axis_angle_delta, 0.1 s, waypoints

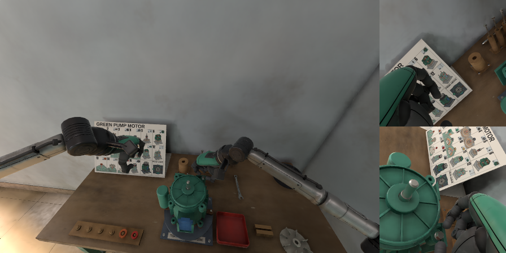R 443 -6 213, -3 1 -100, 50 87 -1, 10, tips 17 29 107, 17 65 108, 7 43 74, -10 41 66, -21 39 59. L 401 231 318, 1 -1 -100, -99 15 -1, 21, tips 17 -22 106, 17 -72 107, 7 -43 74, -10 -40 66, -21 -39 60. Base. Camera 98 10 692, 82 9 -57, 11 -99 0

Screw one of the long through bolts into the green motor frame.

right position: 0.0 0.0 -0.2; rotation: -0.09 -0.11 -0.99 12.7; gripper: 1.1; thumb: 0.1 0.0 0.0; index: -0.1 0.0 0.1; middle: 0.0 0.0 0.0; ring: 0.0 0.0 0.0; little: 0.1 0.0 -0.1
left position: 0.0 0.0 0.0; rotation: 0.72 0.66 -0.20 0.4; gripper: 2.1; index: 0.0 0.1 0.1; middle: 0.0 -0.1 -0.1; ring: 0.0 0.0 -0.1; little: 0.1 0.0 -0.1
base: 0.0 0.0 0.0
